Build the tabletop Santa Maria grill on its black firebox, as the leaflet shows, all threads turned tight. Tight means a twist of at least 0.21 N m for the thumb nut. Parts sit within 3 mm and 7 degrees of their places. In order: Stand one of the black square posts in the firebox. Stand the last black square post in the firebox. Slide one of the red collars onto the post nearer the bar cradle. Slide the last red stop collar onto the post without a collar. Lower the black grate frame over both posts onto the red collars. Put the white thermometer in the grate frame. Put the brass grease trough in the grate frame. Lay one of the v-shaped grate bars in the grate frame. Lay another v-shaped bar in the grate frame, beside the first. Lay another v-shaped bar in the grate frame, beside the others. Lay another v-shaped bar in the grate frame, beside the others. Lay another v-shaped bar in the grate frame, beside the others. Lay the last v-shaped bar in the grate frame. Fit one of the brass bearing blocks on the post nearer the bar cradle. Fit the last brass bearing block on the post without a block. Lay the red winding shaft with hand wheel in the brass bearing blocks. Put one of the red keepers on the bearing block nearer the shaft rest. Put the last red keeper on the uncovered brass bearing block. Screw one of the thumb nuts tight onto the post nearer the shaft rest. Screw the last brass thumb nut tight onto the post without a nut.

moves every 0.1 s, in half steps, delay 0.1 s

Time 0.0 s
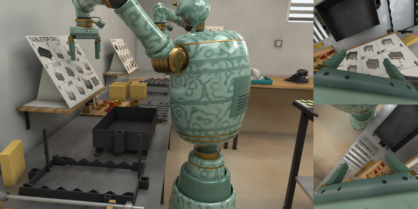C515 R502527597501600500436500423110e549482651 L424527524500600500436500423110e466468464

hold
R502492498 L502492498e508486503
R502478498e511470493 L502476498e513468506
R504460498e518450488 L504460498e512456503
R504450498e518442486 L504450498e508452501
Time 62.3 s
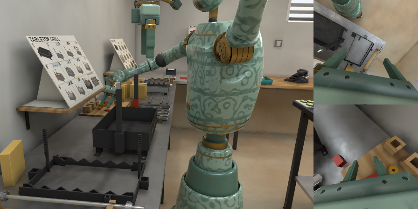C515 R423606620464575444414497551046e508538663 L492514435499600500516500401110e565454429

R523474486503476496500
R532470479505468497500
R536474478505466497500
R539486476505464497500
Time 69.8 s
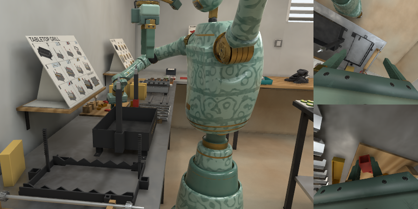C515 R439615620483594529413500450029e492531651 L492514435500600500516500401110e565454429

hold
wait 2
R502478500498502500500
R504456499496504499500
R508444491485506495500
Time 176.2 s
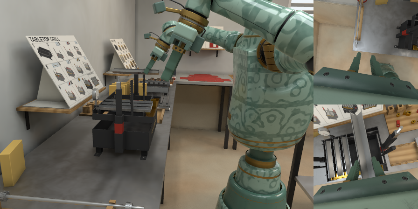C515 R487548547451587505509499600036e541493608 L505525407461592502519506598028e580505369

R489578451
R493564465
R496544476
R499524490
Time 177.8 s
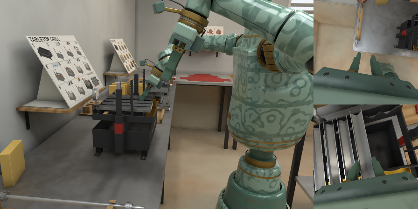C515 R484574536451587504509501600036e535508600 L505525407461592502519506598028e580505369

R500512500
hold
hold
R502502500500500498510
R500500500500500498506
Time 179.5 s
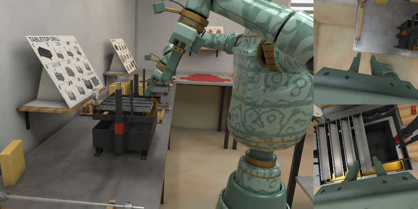C515 R493564538450587504509501600042e539499606 L505525407461592502519506598028e581505369

R543480594
R542490603
R538502603
R535512601
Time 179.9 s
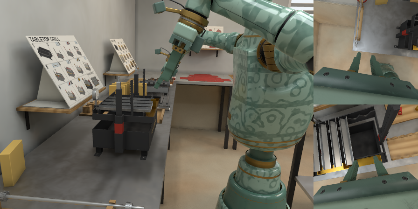C515 R502560557450587504509501600046e554499625 L505525407461592502519506598028e581505369

R531522602e593516570
R529530602
R527534598
R525540598502502500500
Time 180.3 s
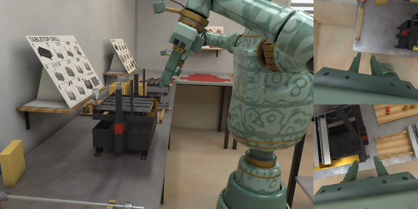C515 R509565578450587504509501600046e574504638 L505525407461592502519506598028e581505369

R521544596
R519546597
R517548595
R517550593
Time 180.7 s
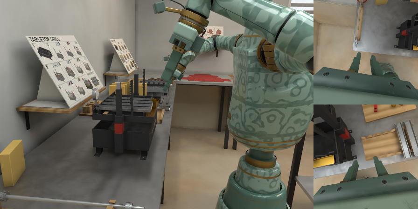C515 R513574598450587505510500599046e593509644 L505525407461592502519506598028e581505369

R515550593
R512550591
R510552591
R508554592
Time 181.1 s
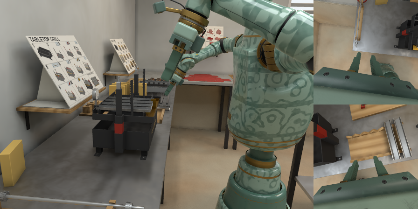C515 R516585618450587505510500599046e604512645 L505525407461592502519506598028e581505369

R506554590
R506554588
R506552586
R503548578
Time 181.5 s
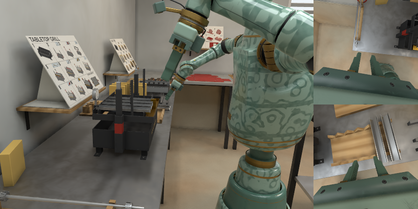C515 R517597636450587505510500599046e605513645 L505525407461592502519506598028e581505369

R501538560
R500526542
R502512522
hold
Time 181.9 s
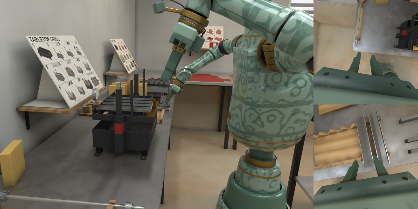C515 R517605648451587505510500599046e602514644 L505525407461592502519506598028e581505369

hold
hold
hold
hold
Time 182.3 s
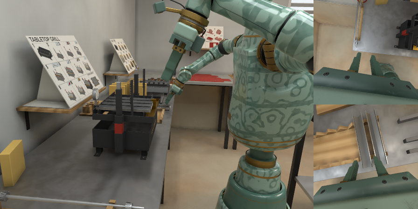C515 R518605648450587505510500599046e602514645 L505525407461592502519506598028e581505369

R500500498
hold
hold
hold
R480510500
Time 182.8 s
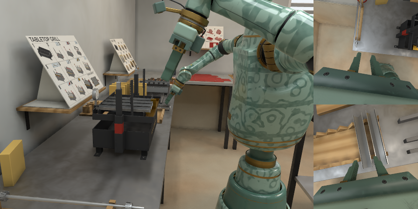C515 R518605648450587505510500599046e602514644 L505525407461592502519506598028e581505369

R460522500e445504495
R454532500
R462534503
R482540502
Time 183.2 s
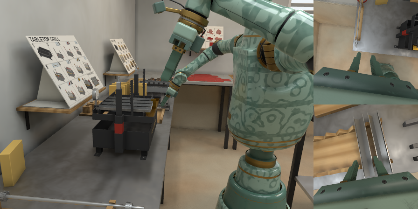C515 R509611648451587505510501599046e590516643 L505525407461592502519506598028e581505369

R494536501
R500522500
hold
hold
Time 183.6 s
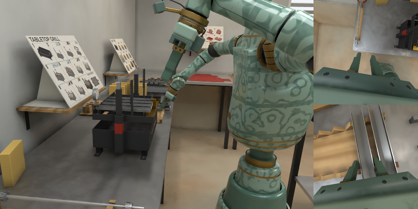C515 R508616648451587505511500599046e587518642 L505525407461592502519506598028e581505369

R502498500500500500460
R500500500500500500460
R500500500500500500465
hold
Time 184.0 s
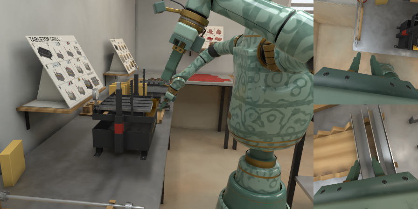C515 R508616648450587505510500599036e587518642 L505525407461592502519506598028e581505369

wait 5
R500498502
hold
hold
hold
R500476500
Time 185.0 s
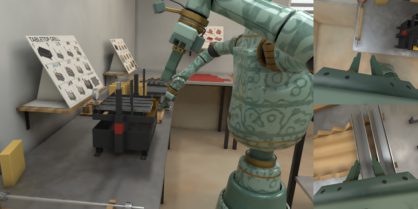C515 R508616649451587505510500599036e587518642 L505525407461592502519506598028e581505369

R500450498
R490428483
R479418466500500500500
R470414455
